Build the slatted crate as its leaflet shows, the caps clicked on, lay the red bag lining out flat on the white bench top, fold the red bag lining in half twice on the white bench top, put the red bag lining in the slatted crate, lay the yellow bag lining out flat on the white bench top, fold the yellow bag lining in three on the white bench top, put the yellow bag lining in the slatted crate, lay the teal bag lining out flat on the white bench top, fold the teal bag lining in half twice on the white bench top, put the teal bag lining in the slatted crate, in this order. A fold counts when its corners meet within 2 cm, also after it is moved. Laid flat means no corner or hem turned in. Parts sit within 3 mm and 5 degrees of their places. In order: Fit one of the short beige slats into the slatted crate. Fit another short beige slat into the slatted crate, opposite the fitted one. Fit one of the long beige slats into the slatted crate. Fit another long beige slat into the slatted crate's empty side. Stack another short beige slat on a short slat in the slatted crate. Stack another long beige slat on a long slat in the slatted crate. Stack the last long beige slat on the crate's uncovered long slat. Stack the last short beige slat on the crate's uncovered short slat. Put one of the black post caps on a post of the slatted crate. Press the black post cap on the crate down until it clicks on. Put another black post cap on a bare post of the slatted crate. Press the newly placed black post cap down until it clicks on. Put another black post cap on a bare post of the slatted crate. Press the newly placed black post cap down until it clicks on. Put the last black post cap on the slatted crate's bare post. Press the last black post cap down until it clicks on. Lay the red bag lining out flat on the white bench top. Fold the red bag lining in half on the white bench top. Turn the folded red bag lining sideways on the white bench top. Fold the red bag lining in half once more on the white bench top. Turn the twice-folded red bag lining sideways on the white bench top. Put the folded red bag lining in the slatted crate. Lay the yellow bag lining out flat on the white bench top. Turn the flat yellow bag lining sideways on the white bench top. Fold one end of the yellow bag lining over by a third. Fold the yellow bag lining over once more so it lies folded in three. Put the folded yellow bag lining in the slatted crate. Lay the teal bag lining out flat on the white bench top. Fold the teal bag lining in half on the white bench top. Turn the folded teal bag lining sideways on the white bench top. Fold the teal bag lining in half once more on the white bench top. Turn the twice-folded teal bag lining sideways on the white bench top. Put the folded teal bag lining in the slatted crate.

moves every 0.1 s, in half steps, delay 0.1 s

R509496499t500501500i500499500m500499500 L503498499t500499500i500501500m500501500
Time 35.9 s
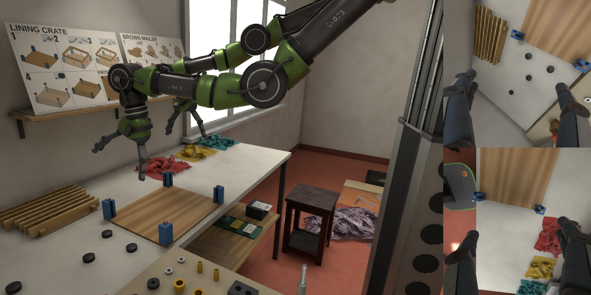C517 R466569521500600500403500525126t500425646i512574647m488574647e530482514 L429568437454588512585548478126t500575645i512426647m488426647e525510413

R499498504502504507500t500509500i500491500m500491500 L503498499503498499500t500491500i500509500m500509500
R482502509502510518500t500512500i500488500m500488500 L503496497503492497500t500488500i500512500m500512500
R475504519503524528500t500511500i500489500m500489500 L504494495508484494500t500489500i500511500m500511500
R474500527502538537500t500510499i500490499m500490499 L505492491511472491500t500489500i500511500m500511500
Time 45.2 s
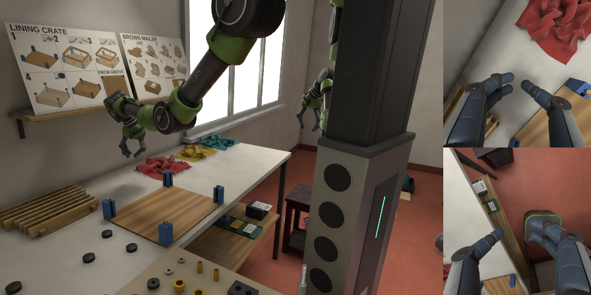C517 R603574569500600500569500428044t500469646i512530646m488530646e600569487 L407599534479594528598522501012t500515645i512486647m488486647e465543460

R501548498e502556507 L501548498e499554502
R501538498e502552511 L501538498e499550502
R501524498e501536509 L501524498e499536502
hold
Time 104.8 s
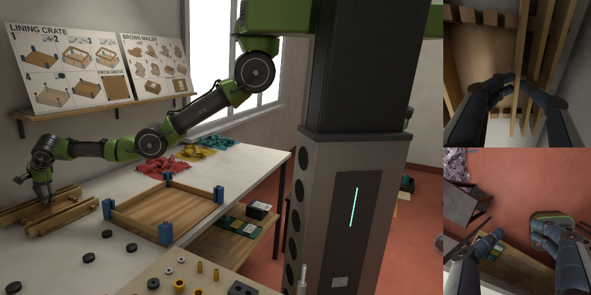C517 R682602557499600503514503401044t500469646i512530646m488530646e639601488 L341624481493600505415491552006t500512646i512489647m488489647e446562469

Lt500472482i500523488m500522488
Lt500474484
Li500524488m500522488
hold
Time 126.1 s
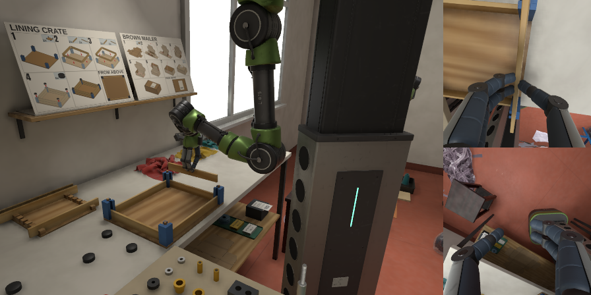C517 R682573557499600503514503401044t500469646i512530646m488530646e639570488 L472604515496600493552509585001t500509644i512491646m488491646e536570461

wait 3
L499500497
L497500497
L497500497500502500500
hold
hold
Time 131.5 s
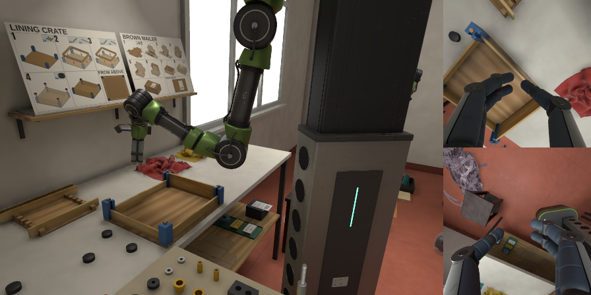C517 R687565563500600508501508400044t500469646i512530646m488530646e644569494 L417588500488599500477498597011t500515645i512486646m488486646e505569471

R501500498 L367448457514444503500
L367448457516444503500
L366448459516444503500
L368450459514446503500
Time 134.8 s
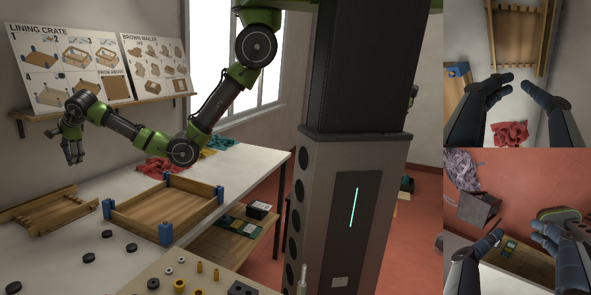C517 R686581563500600509501509400044t500469646i512530646m488530646e643583493 L369587486484598509420482558011t500515645i512486646m488486646e471568469

R503552499e500554500 L503550499e498554499
R503552499e500554500 L503550499e498554499
R501554496e500554500 L503552499e500554500
R501554496e500554500 L503552499e500554500
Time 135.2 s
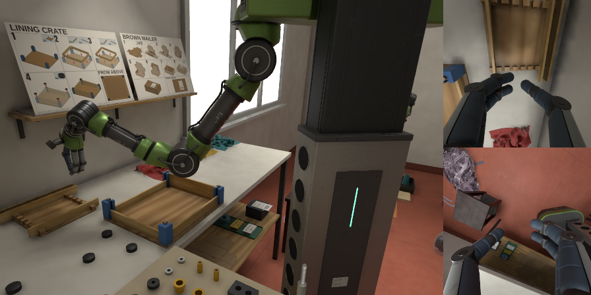C517 R687590563500600509501509400044t500469646i512530646m488530646e643592493 L369596486484598509420482558011t500515645i512486646m488486646e471577469

R501554496e500554500 L501552498e500554500
R503552499e502554501 L501550498e498554499
R503546499e503554503 L501544498e496552499
R503536499e508550509 L503534499e494548500
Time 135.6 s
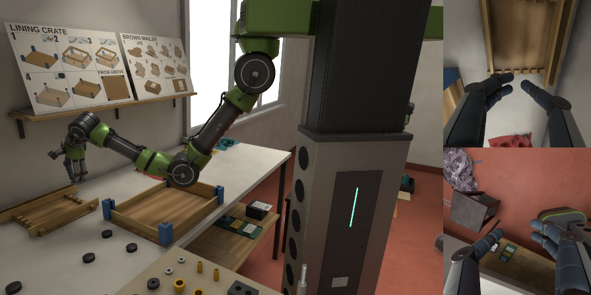C517 R686599562500600508501508400044t500469646i512530646m488530646e643601493 L369605486484598509420482558011t500515645i512486646m488486646e471586469

R503522499e506534506 L503520499
hold
hold
L501500496
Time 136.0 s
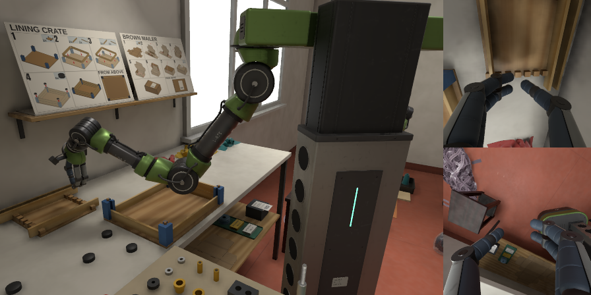C517 R687602563500600509501509400044t500469646i512530646m488530646e644607494 L369608486484598509421482558011t500515645i512486646m488486646e470592469

hold
hold
hold
L492498497
L480498497
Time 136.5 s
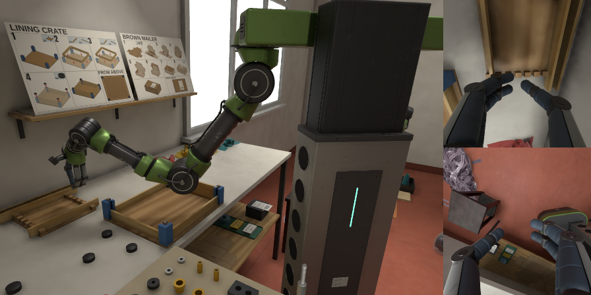C517 R687602563500600508501508400044t500469646i512530646m488530646e644607494 L369608486484598509420482558011t500515645i512486646m488486646e470592469

L457498496502498501500
L435500493502496501500
R501500498 L410500491502494501500
L391502491502492501500
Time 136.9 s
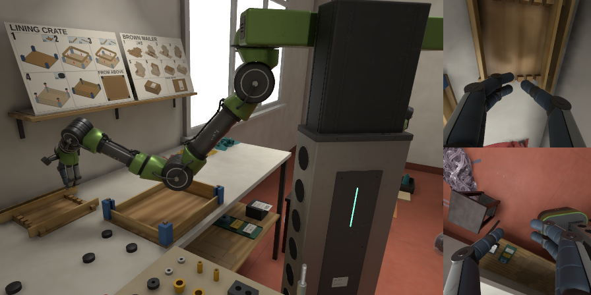C517 R687602563500600508501508400044t500469646i512530646m488530646e644607494 L361608485484598509420482557011t500515645i512486646m488486646e466589469

L386510493502492501500
L391518497502492501500
L411526501502494501500
L433526505
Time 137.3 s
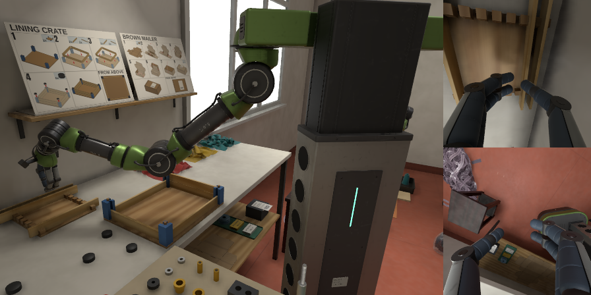C517 R686602563500600508501508400044t500469646i512530646m488530646e644607494 L341611485485598510417482553011t500515645i512486646m488486646e450573469

L458526505501498503500
L478522503501498503500
hold
L498506499
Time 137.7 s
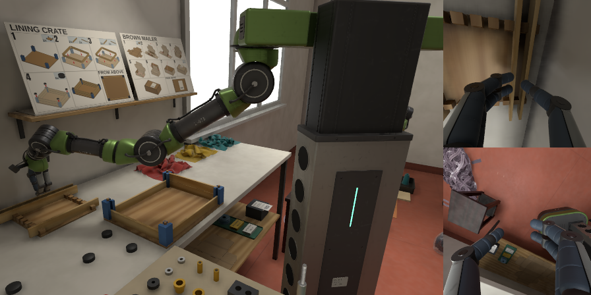C517 R686602563500600508501508400044t500469646i512530646m488530646e644607494 L336615485484598510416481552011t500515645i512486646m488486646e446568469

hold
hold
hold
L503506499
L503514499
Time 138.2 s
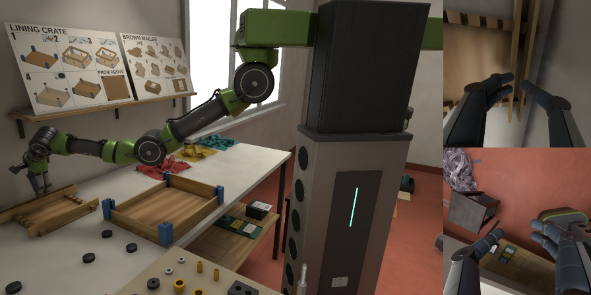C517 R686602563500600508501508400044t500469646i512530646m488530646e644607494 L335616485484598510416481552011t500515645i512486646m488486646e446568470

L503528499
L503536499
L503538499
L501534498
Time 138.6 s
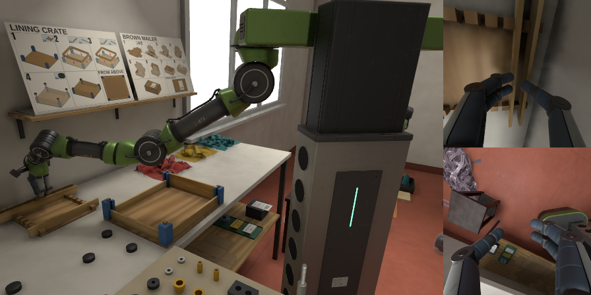C517 R686602563500600508501508400044t500469646i512530646m488530646e644607494 L335620486484598510416481552011t500515645i512486646m488486646e446568470

L501522498
L503512499
L503504499
hold
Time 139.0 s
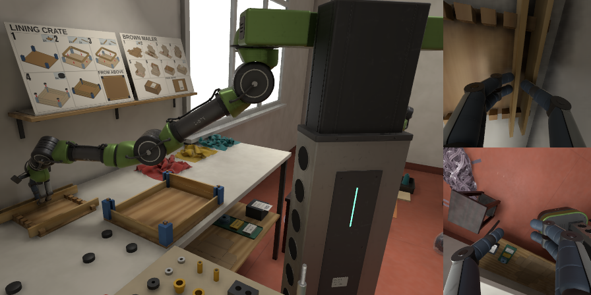C517 R686602563500600508501508400044t500469646i512530646m488530646e644607494 L335624485484598510416481552011t500514645i512486646m488486646e445568470

hold
Lt500497500i500503500m500503500
Lt500496500i500504500m500504500
hold
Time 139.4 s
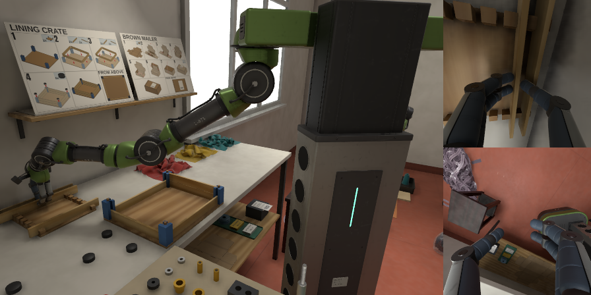C517 R686602563500600508501508400044t500469646i512530646m488530646e644607494 L335625486484598510416481552009t500513645i512487646m488487646e445568470

Li500501500m500504500
Lt500495498i500504499m500504499
Lt500484492i500513494m500512494
Lt500475485i500521490m500520490
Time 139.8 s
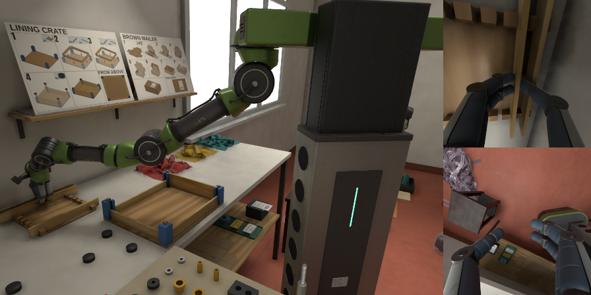C517 R686602562500600508501508400044t500469646i512530646m488530646e644607494 L335625486484598510416481552005t500511645i512489647m488489647e445568470

Lt500474483i500522488m500522488
Lt500475485i500523489m500522489
hold
Lt500476486
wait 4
L501494498
hold
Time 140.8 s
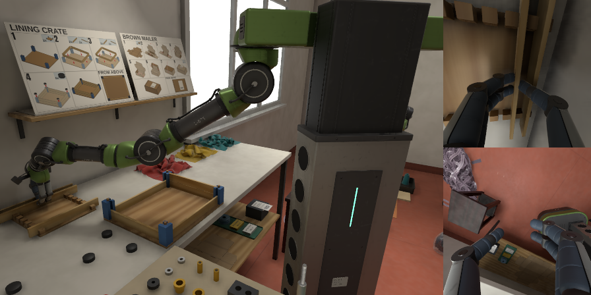C517 R686602563500600508501508400044t500469646i512530646m488530646e644607494 L335625486484598510416481552002t500509643i512490646m488490646e445567470

hold
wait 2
L503490499
L503482499
L503466497
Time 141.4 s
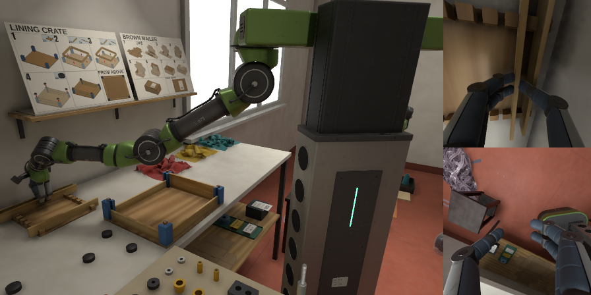C517 R686602563500600508501508400044t500469646i512530646m488530646e644607494 L335625485484598510416481552002t500509643i512490646m488490646e445567470

L505450497
L511430493
L523416489t500477487i500523487m500522489
L542414487
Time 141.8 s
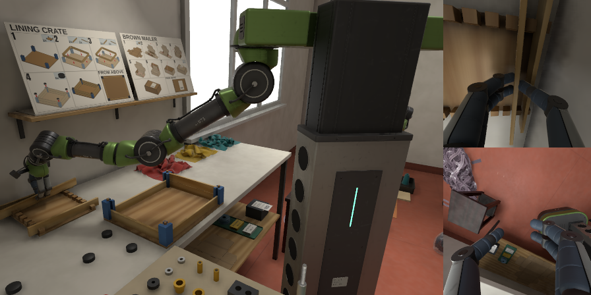C517 R686602563500600508501508400044t500469646i512530646m488530646e644607494 L336616485484598510416481552001t500508643i512490647m488490646e447569469

L565422488499500497500
L590440497497500495500
L611456508496500492500
L630474523494500492500
